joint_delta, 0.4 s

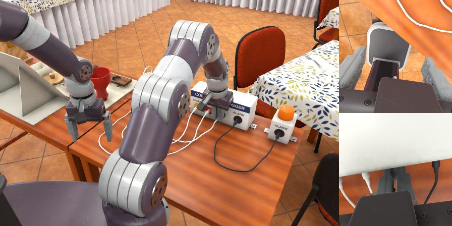R joints 24 47 10 78 -3 31 9, 553 -413 51, 22 -13 -97, -50 -87 0, 10. L joints -34 18 12 112 0 38 34, 350 -9 124, 0 0 -100, 0 -100 0, 94. Torso joints 626. Base. Camera -280 -277 674, 81 4 -59, 4 -100 -2

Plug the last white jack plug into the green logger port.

R501530486460502523497490 L501503499497500502499500 B500500500
